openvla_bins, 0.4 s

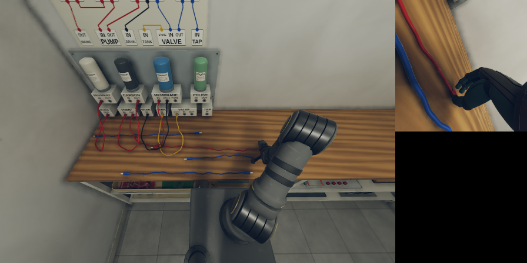R 390 107 800, 38 42 83, 0 -89 45, 14, tips 13 28 103, 19 55 105, 5 54 104. Base. Head 0 52. Camera 1538, 0 -61 -79

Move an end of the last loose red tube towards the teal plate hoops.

128 132 132 128 128 128 74 128 125 129 129 129 129 128 128 128 128 128 128 128 128
